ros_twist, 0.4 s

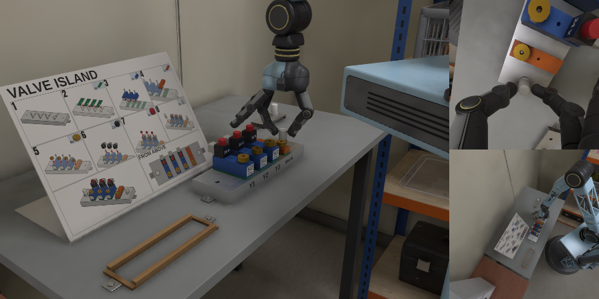R 502 140 72, 0 0 -100, 66 75 0, 23, tips 0 -24 175, 30 122 159, 0 22 178, -30 124 157. Base. Camera -406 703 460, 84 -37 -39, -40 -91 -1

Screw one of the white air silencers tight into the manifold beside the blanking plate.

twist: {linear: {x: 0.000, y: 0.001, z: -0.003}, angular: {x: -0.01, y: 0.00, z: 0.55}}
gripper: {position: 0.022}
thumb: {thumb_x: 0.000, thumb_y: 0.000, thumb_z: 0.000}
index: {index_x: 0.000, index_y: 0.000, index_z: 0.000}
middle: {middle_x: 0.000, middle_y: -0.005, middle_z: 0.000}
ring: {ring_x: 0.000, ring_y: 0.000, ring_z: 0.000}
cmd_vel: {linear: {x: 0.000, y: 0.000}, angular: {z: 0.000}}
